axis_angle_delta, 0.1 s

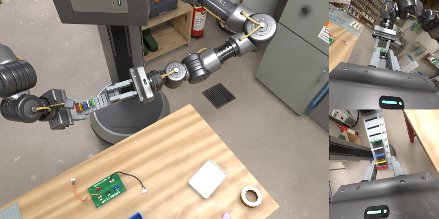R 533 -4 110, -51 40 -76, 85 37 -38, 39. L 510 102 174, 41 -91 -1, -83 -38 40, 23. Camera 985 288 790, -57 -3 -82, -5 100 0

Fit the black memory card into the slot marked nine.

right position: 0.1 0.0 0.1; rotation: 0.88 0.30 -0.37 0.9; gripper: 2.9
left position: 0.1 0.0 0.1; rotation: 0.81 0.57 -0.10 0.3; gripper: 0.0
